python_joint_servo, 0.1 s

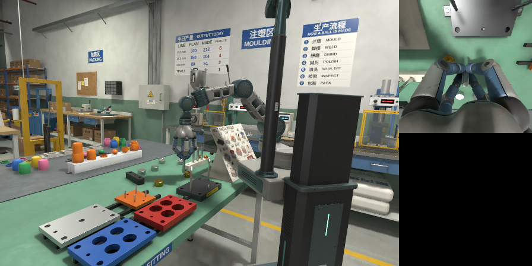R joints 8 -97 38 76 1 66 1, 233 444 930, 1 0 -100, 4 100 0, 7, tips 0 -13 155, 13 0 155, 0 13 155, -13 0 155. Torso joints 578. Base. Camera -813 650 1207, 96 -26 -15, -25 -97 5
arm.servo_j([0.132, -1.693, 0.662, 1.326, 0.023, 1.155, 0.012])
arm.gripper.move(0.007)
arm.move_thumb(0.000, -0.013, 0.155)
arm.move_index(0.013, 0.000, 0.155)
arm.move_middle(0.000, 0.013, 0.155)
arm.move_ring(-0.013, 0.000, 0.155)
torso.move(0.578)
base.move(0.000, 0.000, 0.000)

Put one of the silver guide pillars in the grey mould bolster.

arm.servo_j([0.068, -1.743, 0.678, 1.297, 0.015, 1.169, 0.133])
arm.gripper.move(0.000)
arm.move_thumb(0.000, 0.004, 0.145)
arm.move_index(-0.014, 0.000, 0.138)
arm.move_middle(0.000, -0.013, 0.138)
arm.move_ring(0.013, 0.000, 0.138)
